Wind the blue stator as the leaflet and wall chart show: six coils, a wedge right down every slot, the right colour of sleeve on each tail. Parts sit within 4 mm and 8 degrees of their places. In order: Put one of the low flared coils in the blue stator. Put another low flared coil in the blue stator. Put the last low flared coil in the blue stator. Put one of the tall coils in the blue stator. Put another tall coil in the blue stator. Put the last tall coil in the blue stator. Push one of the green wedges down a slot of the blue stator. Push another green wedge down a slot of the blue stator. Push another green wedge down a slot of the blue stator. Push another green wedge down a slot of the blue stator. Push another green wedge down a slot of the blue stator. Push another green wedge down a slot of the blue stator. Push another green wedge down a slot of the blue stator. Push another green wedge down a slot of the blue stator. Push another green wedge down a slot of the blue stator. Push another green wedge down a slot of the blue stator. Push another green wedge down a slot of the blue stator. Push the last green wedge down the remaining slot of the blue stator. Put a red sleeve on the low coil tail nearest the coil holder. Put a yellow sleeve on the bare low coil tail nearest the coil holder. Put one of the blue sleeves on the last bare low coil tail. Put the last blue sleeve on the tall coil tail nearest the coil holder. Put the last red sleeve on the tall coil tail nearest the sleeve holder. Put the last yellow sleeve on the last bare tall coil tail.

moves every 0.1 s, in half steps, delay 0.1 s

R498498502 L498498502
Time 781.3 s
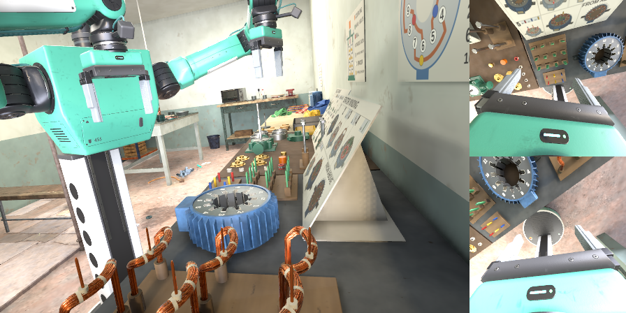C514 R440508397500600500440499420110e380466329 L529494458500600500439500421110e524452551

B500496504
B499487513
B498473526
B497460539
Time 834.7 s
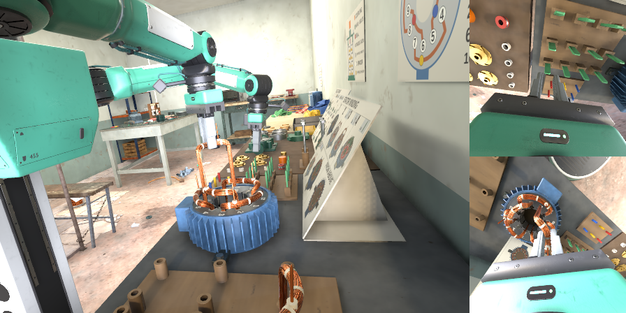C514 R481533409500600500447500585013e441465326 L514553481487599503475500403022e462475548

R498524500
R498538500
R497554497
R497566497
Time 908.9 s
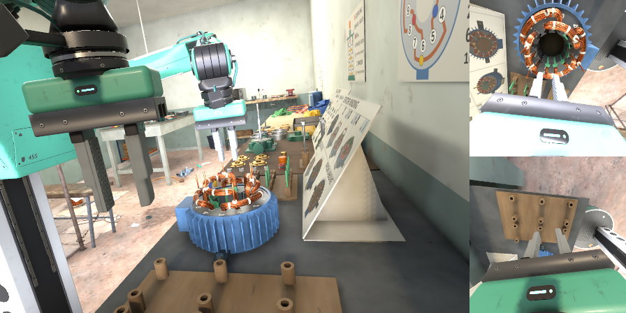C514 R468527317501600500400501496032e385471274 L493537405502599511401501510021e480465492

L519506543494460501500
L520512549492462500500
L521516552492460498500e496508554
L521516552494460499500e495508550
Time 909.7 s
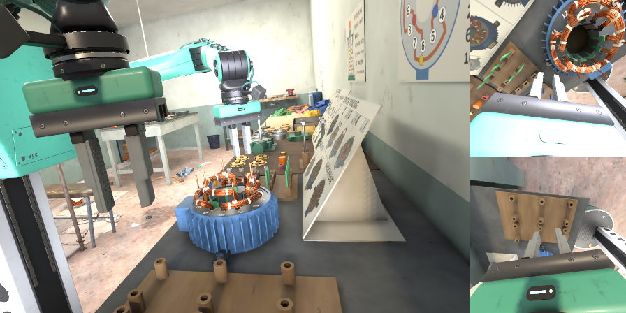C514 R468527317501600500400501496032e385471274 L502542423500600501410500457021e478467511

L523516552495462497500
L523516552495462495500
L523516552495460495500
L524516550495460495500
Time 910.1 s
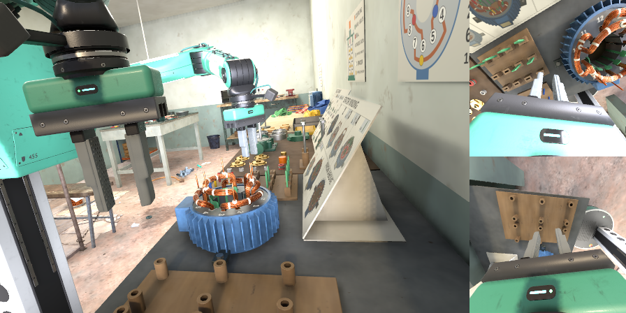C514 R468527317501600500400501496032e385471274 L508545434503600497426500433021e476469522

L525516553495460495500
L525516553495462495500e486506534
L525516553497462493500
L523518552497460493500
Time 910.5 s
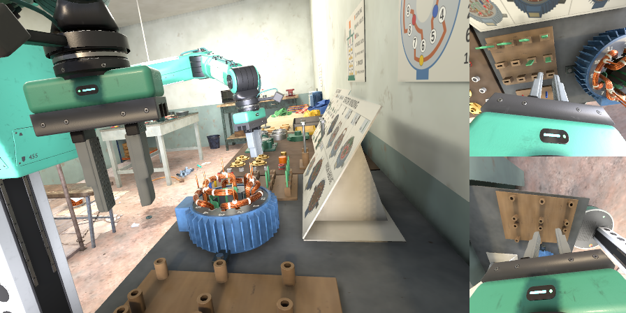C514 R468527317501600500400501496032e385471274 L513549444508600495448500415021e472471530

L520526541497462493500
L512536529497468495500
L507542516499480496500
L501538504
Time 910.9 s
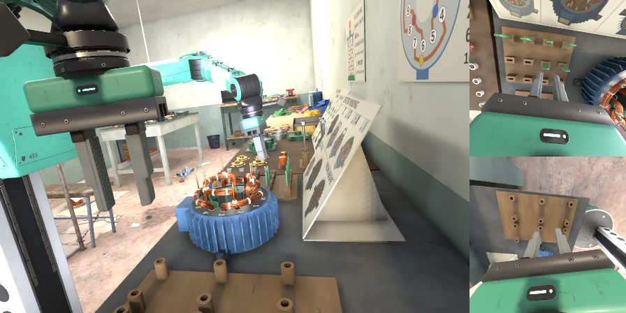C514 R468527317501600500400501496032e385471274 L518555453513599496472500404021e470474536

L498530500e506510489
L498518500
L498508502
hold
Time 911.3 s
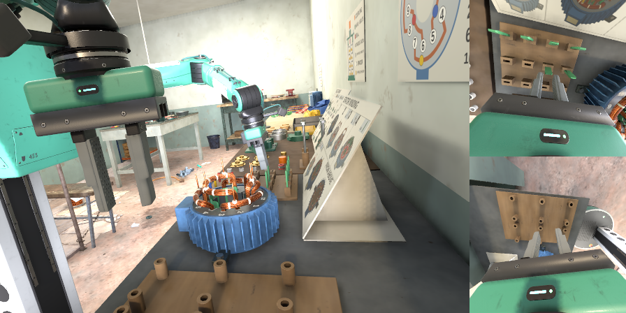C514 R468527317501600500400501496032e385471274 L518562453514599497475500403021e471476535

L498500502
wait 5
L498498500
hold
hold
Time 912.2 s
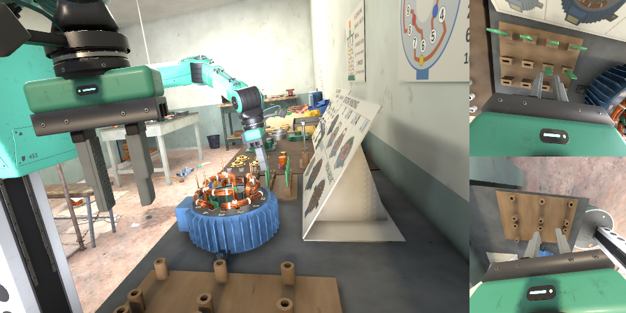C514 R468527317501600500400501496032e385471274 L518562453514599497475500403021e471477535

hold
L500498502
L502500502
hold
hold
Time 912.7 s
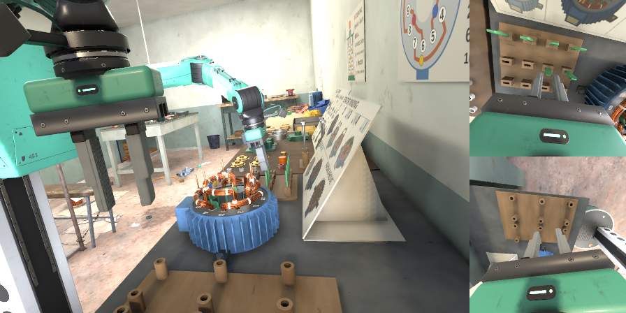C514 R468527317501600500400501496032e385471274 L518563454514599497475500403021e471477535

hold
L498498502502502502479
hold
L498498502500500500500
hold
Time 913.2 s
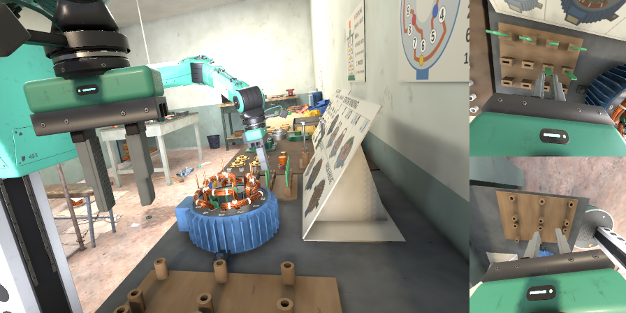C514 R468527317501600500400501496032e385471274 L518562453513599497475501403014e471477534

hold
hold
L500496500
hold
L498482500
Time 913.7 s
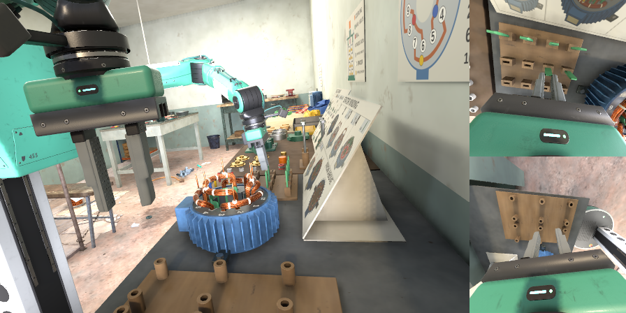C514 R468527317501600500400501496032e385471274 L518562453513599497475500403014e471477534

L498456502
L498426502500494500500
L500400502500484500500e493454503
L494396490500474500500e498450489
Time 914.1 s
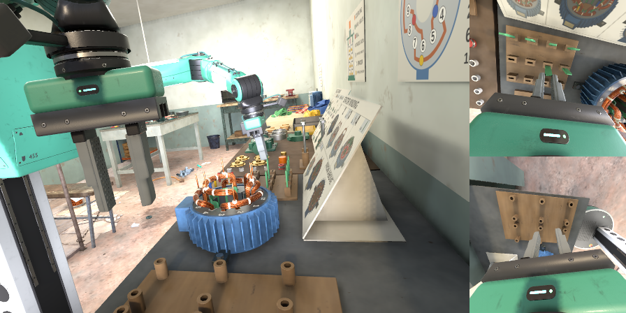C514 R468527317501600500400501496032e385471274 L518549454514599498480500402014e470471536

L486406470500466500500e506454473
L477430446500462500500e514460454
L468446421500460500500
L461458407500460500500
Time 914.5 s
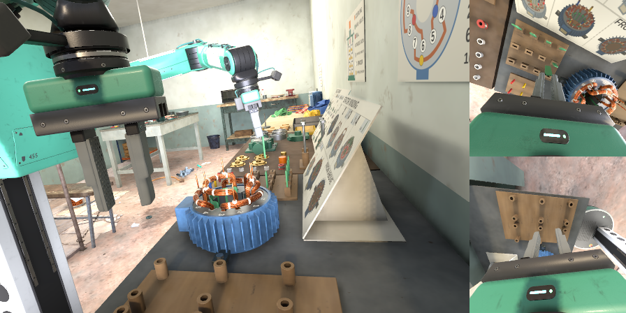C514 R468527317501600500400501496032e385471274 L515534446514599501503500400014e470463532

L458462401500460500500
L458464401500460500500e523472407
L458464403500460500500e517470403
L457462405498460500500e511472402
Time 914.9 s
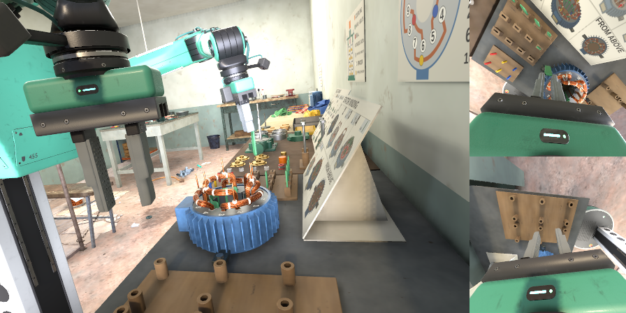C514 R468527317501600500400501496032e385471274 L507526425514599505532501405014e475457514

L459466405498460500500e507480403
L465484419500460500500e505490411
L474520443500460500500e507508430
L484556472498464500500e509526457
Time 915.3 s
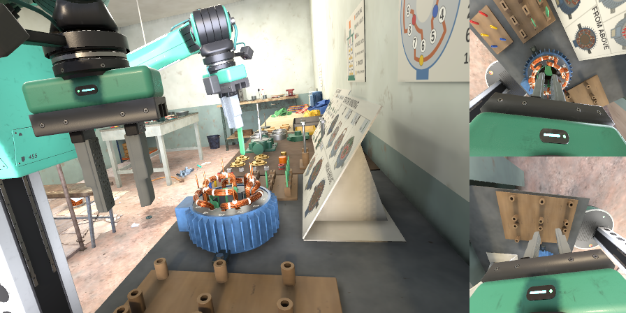C514 R468527317501600500400501496032e385471274 L499522406512599509558501418014e477452494

L493574492498474500500e511538478
L498572502498484502500e510538484
L499558504500492500500
L498540502
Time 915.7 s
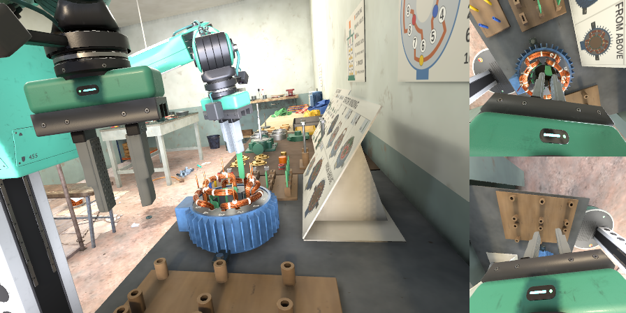C514 R468527317501600500400501496032e385471274 L498536404510599510571500430014e479458488

L496524501
L498514502
hold
L499500504
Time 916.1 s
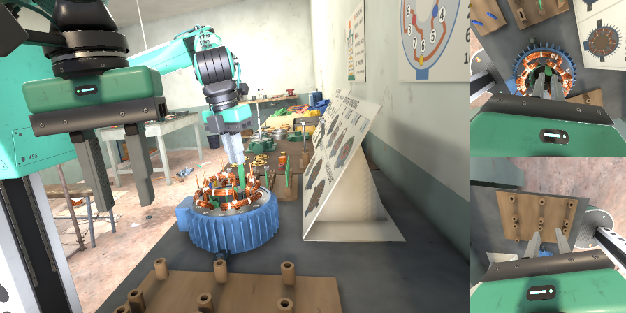C514 R468527317501600500400501496032e385471274 L498542403510599511571500430014e479461487

hold
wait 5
L499498504
hold
hold
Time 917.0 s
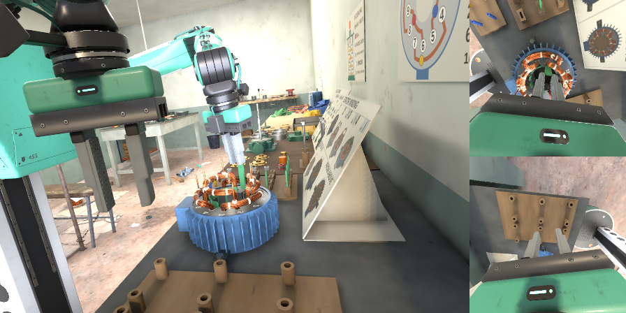C514 R468527317501600500400501496032e385471274 L498542404510599511571500430014e479461487

hold
L498502502
L498506502
hold
hold
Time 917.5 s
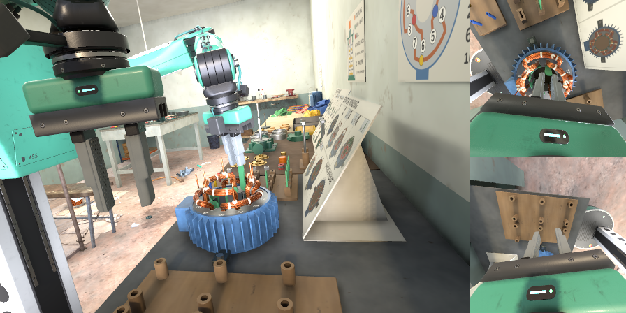C514 R468527317501600500400501496032e385471274 L498543404510599511571500430014e479462487

hold
L497500503
L497504505
L497510505
L497514503
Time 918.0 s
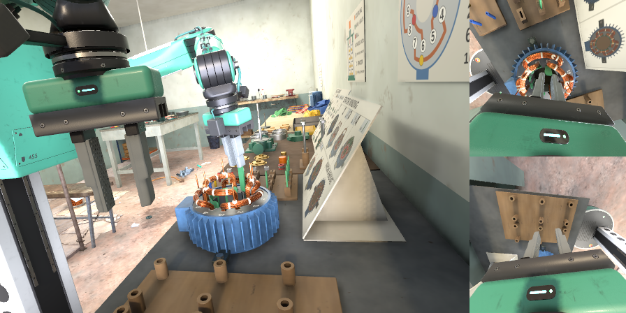C514 R468527317501600500400501496032e385471274 L498544404510599511571500430014e480463487

L498510502
L498502502498500500500
hold
L500498502
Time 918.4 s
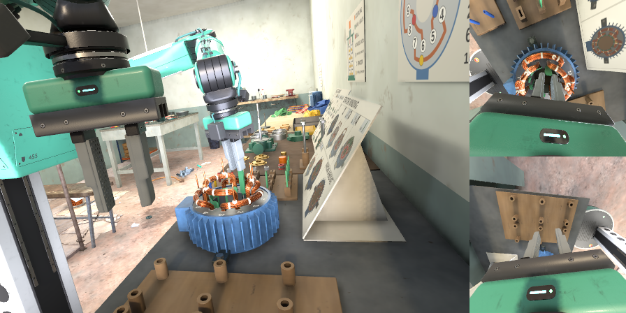C514 R468527317501600500400501496032e385471274 L497545404510599510571500430014e480463487

L500500502
L498510502
L498522502
L499536504500500502500
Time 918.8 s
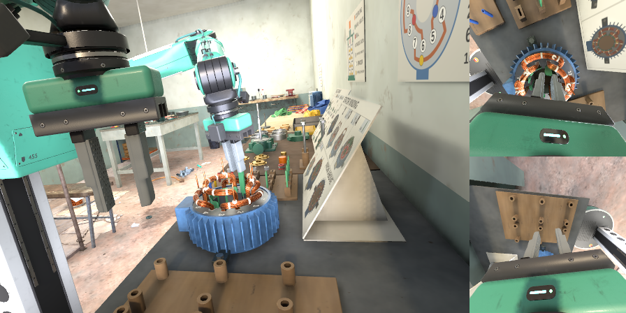C514 R468527317501600500400501496032e385471274 L497547404510599510571500430014e480464487

L499546504
L499542504e504524493
L497530503e502514490
L497514503
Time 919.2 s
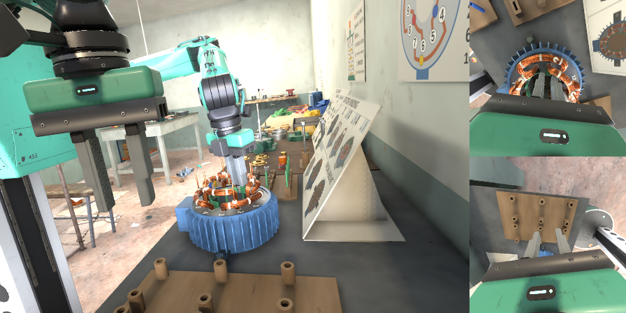C514 R468527317501600500400501496032e385471274 L498555404509599510571500430014e481469486

hold
hold
hold
L500498502500498500510
L500498502500498500507
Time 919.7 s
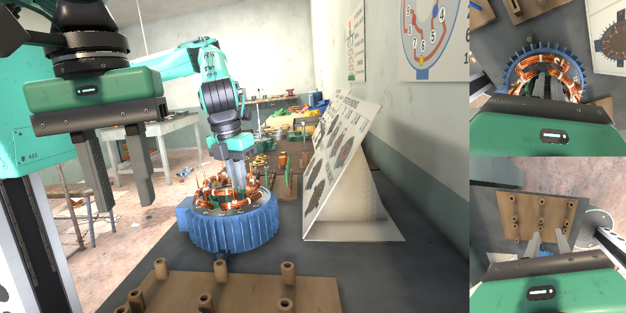C514 R468527317501600500400501496032e385471274 L498557404509599510571500430014e481470486

L498498502500500500500
hold
L498484502
L496460499
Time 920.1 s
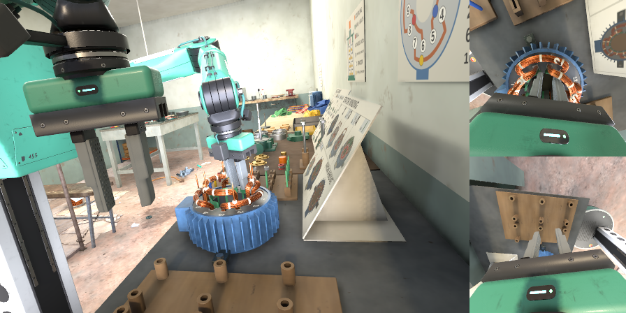C514 R468527317501600500400501496032e385471274 L498557404509599510572500430021e481469486

L496432499500502500500
L494412499500508500500e492456507
L503424515500518500500
L515460542500530500500
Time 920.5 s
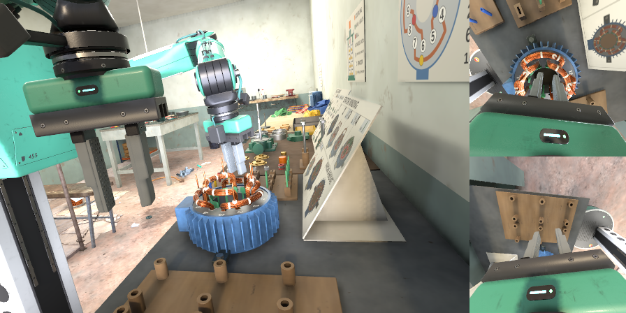C514 R468527317501600500400501496032e385470274 L497545404509599510570500428021e480463487

L529492566500538500500
L533502575498540500500
L531502572498540500500e493506568
L532500570500540500500e490502565
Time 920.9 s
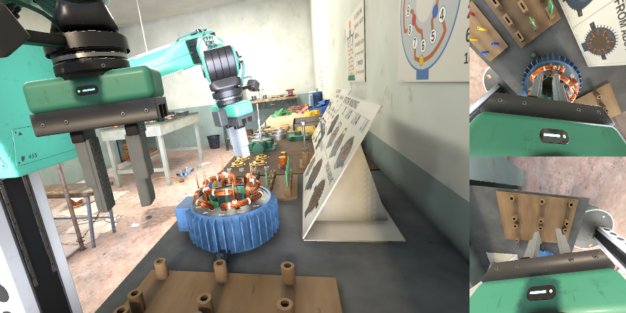C514 R468527317501600500400501496032e385470274 L502540415511599506550500413021e479462500

L532500570500540498500
L531500572500540498500
L531504572500540500500
L530508568500540500500
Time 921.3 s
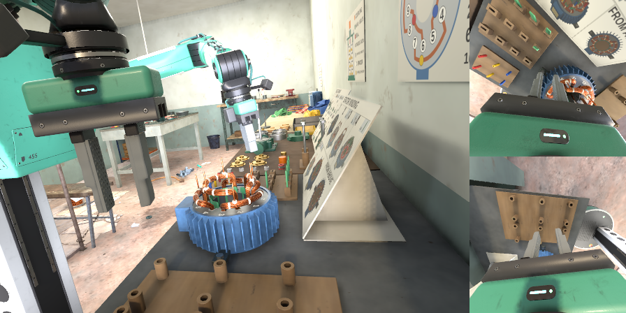C514 R468527317501600500400501496032e385471274 L509540429513599503523500403021e476463515

L523520554500538500500e489516543
L515538536500538500500e494520525
L508556520500538500500
L502568509500536500500
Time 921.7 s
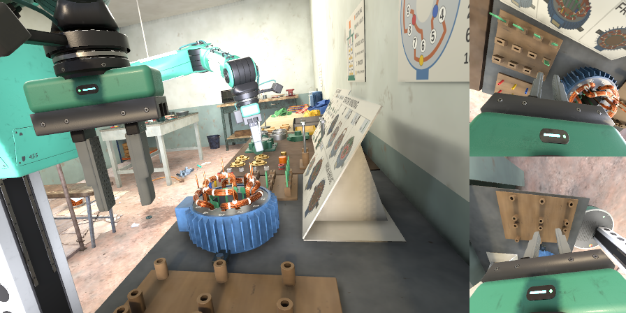C514 R468527317501600500400501496032e385471274 L515545440513599499494499400021e474466525

L500564502500526498500
L498556502
L496538499500504500500
L498524502
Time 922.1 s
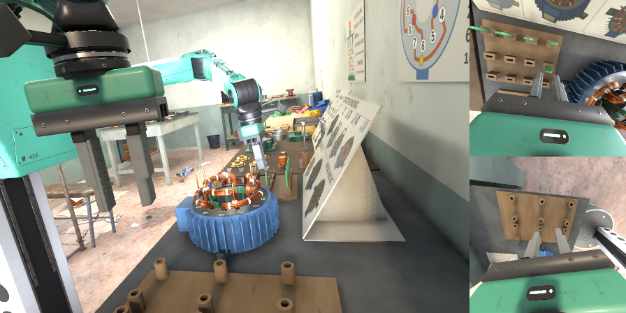C514 R468527317501600500400501496032e385471274 L515558441513599497475500403021e475474525

L498512502
L498506502
hold
hold
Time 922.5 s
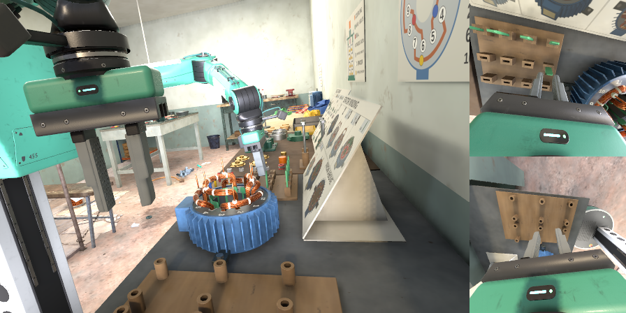C514 R468527317501600500400501496032e385471274 L515562441513599497475500403021e475476525

hold
L500498502498500500479
hold
hold
hold
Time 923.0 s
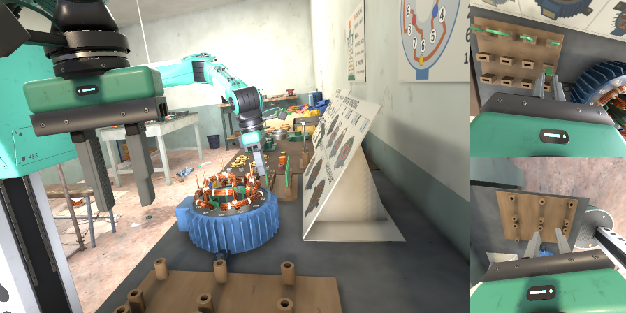C514 R468527317501600500400501496032e385471274 L515562441513599496475499403014e475476525

hold
L498498502
L498494502
L498490500e501488494
L498468500e502482492
L498434500500498500500e495466503
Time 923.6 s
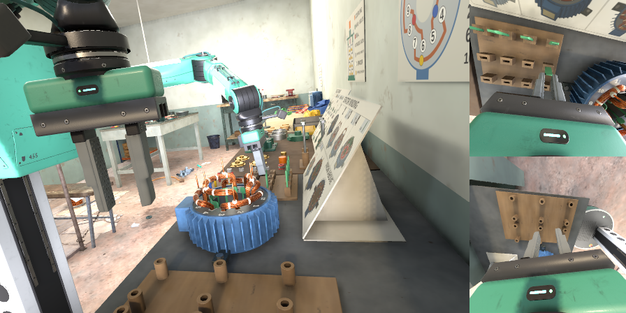C514 R468527317501600500400501496032e385471274 L515561441513599496475499403014e475475525

L496404499500494500500
L495390497500488500500
L491394477502482500500
L481410449502480500500e508454455
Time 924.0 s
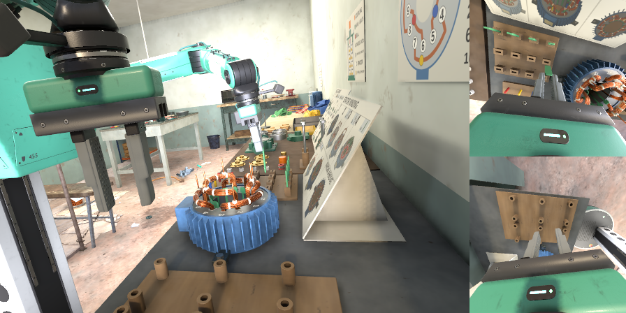C514 R468527317501600500400501496032e385471274 L515541440513599497481499402014e473467527

L472426422500478500500e513454433
L467436409500478500500
L465440406500480502500
L465440408500480500500
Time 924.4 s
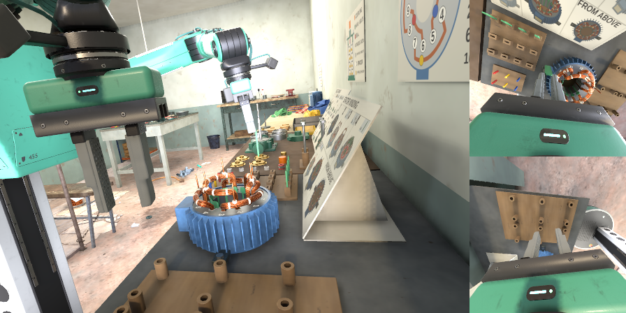C514 R468527317501600500400501496032e385471274 L509526423513599499497500400014e475457515

L465448408498478500500e505468411
L465458408498478500500e502472408
L469492426500478500500e503490421
L481548457500476500500e510522445
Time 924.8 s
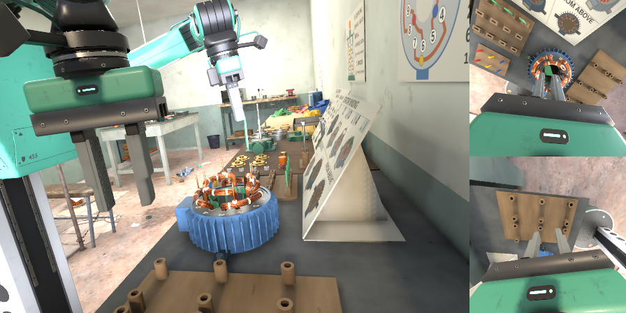C514 R468527317501600500400501496032e385471274 L501517404513599501512499401014e476450497

L492584482498480502500e513540468
L497590497498486502500
L497574503498490500500
L497558503
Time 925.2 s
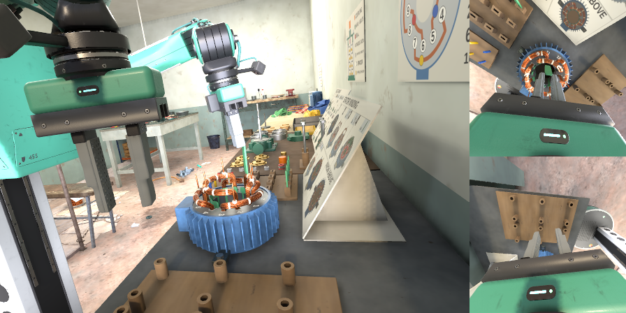C514 R468527317501600500400501496032e385471274 L500533400512599502526499403014e478456489

L498538502
L498524502
L497514503
L497506503
